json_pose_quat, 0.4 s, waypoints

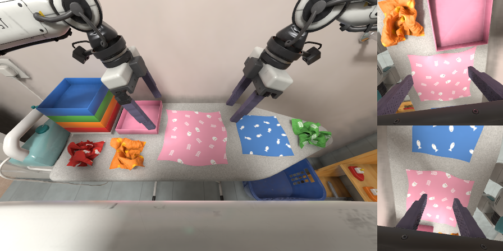R 419 -144 1039, 0 26 -97, -100 0 0, 60. L 425 114 1038, 0 -26 -97, 100 0 0, 128. Base. Head 0 55. Camera 142 0 1345, 57 0 -82, 0 -100 0
{"right": {"position": [0.419, -0.144, 1.039], "rotation": [0.093, -0.702, 0.700, 0.091], "gripper": 0.060}, "left": {"position": [0.425, 0.114, 1.038], "rotation": [0.092, 0.700, 0.702, -0.094], "gripper": 0.128}, "base": [0.000, 0.000, 0.000], "head": [0.001, 0.959]}

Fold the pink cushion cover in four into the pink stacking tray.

{"right": {"position": [0.419, -0.145, 1.003], "gripper": 0.057}, "left": {"position": [0.429, 0.097, 1.004], "gripper": 0.099}, "head": [-0.001, 0.958]}
